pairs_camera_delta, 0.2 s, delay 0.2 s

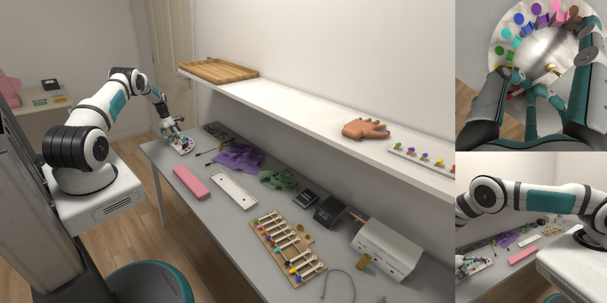R -338 -79 1341, 20 85 49, -84 40 -36, 6, tips 0 -11 133, 103 -34 137, 7 9 133, -7 9 134, -104 -33 137. Base. Camera 745, 4 -82 -57

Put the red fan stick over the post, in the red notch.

position x=-1 y=+0 z=+1 rotation rx=+0.0 ry=+0.0 rz=+0.0 grip=-1 index index_x=+0 index_y=+0 index_z=+0 middle middle_x=+0 middle_y=+0 middle_z=+0 ring ring_x=+0 ring_y=+0 ring_z=+0 little little_x=+0 little_y=+0 little_z=+0 | base forward=+0 left=+0 turn_left=+0.0
